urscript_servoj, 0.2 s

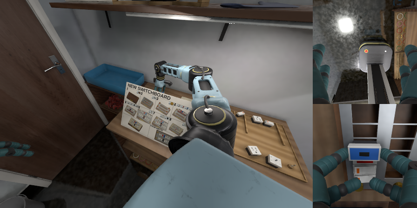R joints 68 73 -81 56 -89 76 63, 453 -607 86, 2 -1 -100, -17 99 -1, 41, tips 19 -29 131, 19 28 131, -19 14 109, -19 -13 109. L joints 118 30 -115 84 -65 83 -42, 523 142 271, 0 0 -100, 0 -100 0, 112, tips 19 66 131, 19 -66 131, -19 -66 131, -19 66 131. Torso joints 702. Base. Head -54 46. Camera 101 -67 623, 40 -57 -72, -81 -58 0
servoj([1.1954, 1.2722, -1.4085, 0.9842, -1.5534, 1.3257, 1.1014]) # right
rq_move(162) # right
set_thumb([0.019, -0.029, 0.131]) # right
set_index([0.019, 0.028, 0.131]) # right
set_middle([-0.019, 0.014, 0.109]) # right
set_ring([-0.019, -0.013, 0.109]) # right
servoj([2.0558, 0.5215, -2.0015, 1.4725, -1.1374, 1.4520, -0.7368]) # left
rq_move(0) # left
set_thumb([0.019, 0.066, 0.131]) # left
set_index([0.019, -0.066, 0.131]) # left
set_middle([-0.019, -0.066, 0.131]) # left
set_ring([-0.019, 0.066, 0.131]) # left
set_torso([0.702])
set_base([0.000, 0.000, 0.0000])
set_head([-0.9490, 0.7994])

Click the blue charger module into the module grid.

servoj([1.1721, 1.2602, -1.4130, 0.9685, -1.5447, 1.2988, 1.0956]) # right
rq_move(195) # right
set_thumb([0.019, -0.025, 0.130]) # right
set_index([0.019, 0.021, 0.129]) # right
set_base([0.000, 0.000, 0.0004])
set_head([-0.9463, 0.7989])
